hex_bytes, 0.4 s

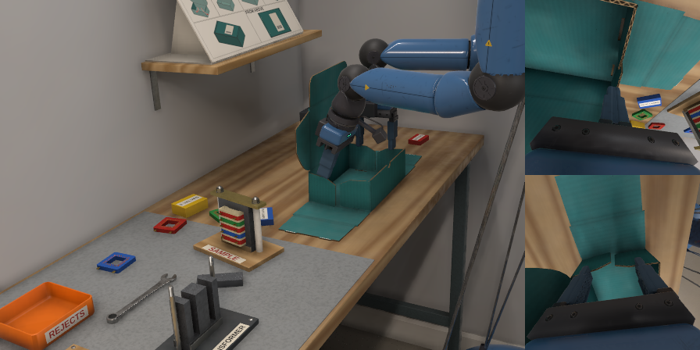R 253 512 1520, 0 100 0, 86 0 -52, 76. L 107 511 1337, -30 94 18, -52 -1 -86, 0. Base. Camera 595, -2 36 93, 100 7 0

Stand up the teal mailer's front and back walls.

7FC7F980A80080080040B84380D77B7FC96F8039DF800800800
